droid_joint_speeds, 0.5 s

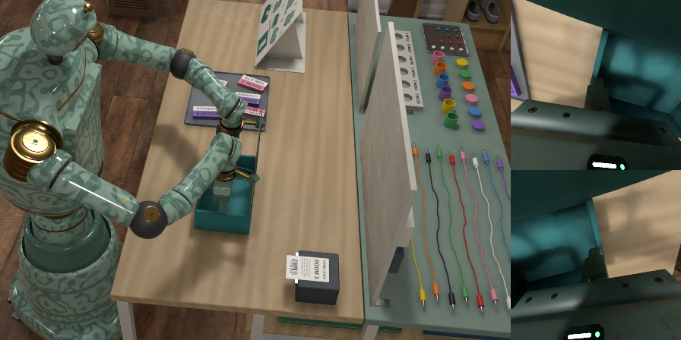R joints 74 16 -71 83 109 -132 109, 521 -93 90, 1 -14 -99, -1 -99 14, 0. L joints 72 21 -67 87 109 -134 106, 523 129 92, 1 14 -99, -1 -99 -14, 0. Torso joints 290. Base. Camera 611 -1272 1476, 0 70 -72, 100 7 6

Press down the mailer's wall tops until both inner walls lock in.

[0.00, 0.00, 0.00, 0.00, 0.00, 0.00, 0.00, 1.00, 0.00, 0.00, 0.00, 0.01, 0.00, 0.00, 0.01, 1.00, -0.001, 0.000, 0.000, 0.000]
